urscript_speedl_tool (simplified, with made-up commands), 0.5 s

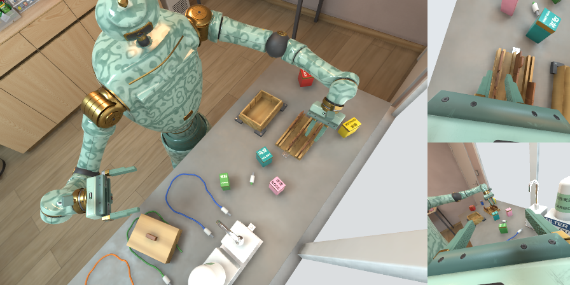R -331 572 154, 96 14 23, 23 3 -97, 110. L 250 801 394, -36 84 -40, -75 0 66, 28. Base. Camera 870, -15 89 44, 99 17 0

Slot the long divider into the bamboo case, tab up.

right: speedl(in_tool([0.000, 0.000, 0.000, 0.00, 0.00, 0.00]), a=5)
right: rq_move(0)
left: speedl(in_tool([-0.020, 0.000, 0.032, 0.00, 0.00, 0.00]), a=5)
left: rq_move(190)
set_base([0.000, 0.000, 0.000])
